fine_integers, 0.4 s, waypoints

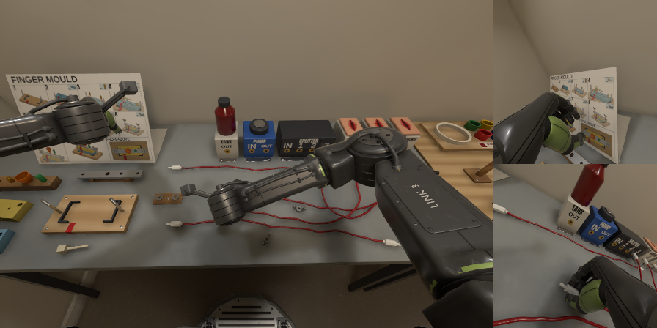R 405 36 15, 2 7 -100, 95 -31 0, 12, tips 15 32 125, 21 59 126, 4 59 125, -13 57 122, -28 56 110. L 535 365 220, 45 7 -89, -56 -75 -35, 25, tips 15 -27 124, 21 -66 125, 4 -67 125, -12 -67 121, -27 -69 109. Base. Head 0 50. Camera 99 2 575, 64 0 -77, 0 -100 0
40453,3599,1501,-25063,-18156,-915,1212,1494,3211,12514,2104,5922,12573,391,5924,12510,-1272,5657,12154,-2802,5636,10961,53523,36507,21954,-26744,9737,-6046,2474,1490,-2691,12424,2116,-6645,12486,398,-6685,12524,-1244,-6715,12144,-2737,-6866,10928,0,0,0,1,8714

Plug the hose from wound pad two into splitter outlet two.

40298,3550,855,-25048,-18136,-827,0,1994,6811,10705,2010,4108,11697,490,5064,12056,-1271,5440,12151,-2789,5573,10958,53582,36517,21920,-26750,9740,-6037,2505,1478,-2639,12431,2116,-6670,12516,401,-6709,12527,-1247,-6703,12148,-2709,-6864,10929,2,4,2,2,8711
